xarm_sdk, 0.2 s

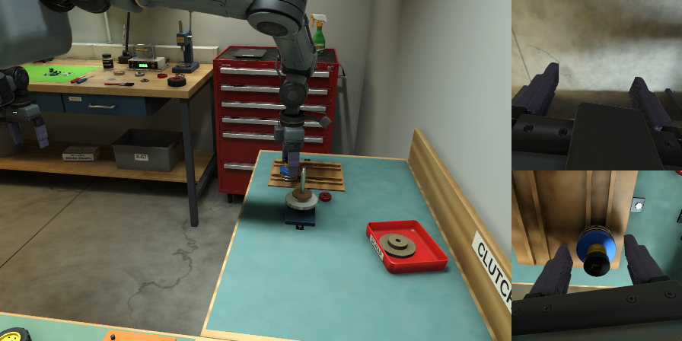R 327 -566 49, 0 0 -100, -92 -40 0, 67. L 267 287 33, 0 0 -100, 0 -100 0, 94. Base. Camera -609 -759 522, 85 27 -46, 30 -95 0
right.set_servo_cartesian([326.9, -566.3, 49.5, -180.0, 0.3, -66.4])
right.set_gripper_position(610)
left.set_servo_cartesian([267.4, 286.6, 33.0, -180.0, 0.0, 0.0])
left.set_gripper_position(850)
base.move(0.0, 0.0, 0.0)

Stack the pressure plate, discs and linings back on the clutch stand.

right.set_servo_cartesian([326.8, -566.3, 28.3, -179.9, 0.2, -66.4])
left.set_servo_cartesian([267.4, 286.5, 33.2, -180.0, 0.0, 0.0])
base.move(-0.2, -0.1, 0.0)
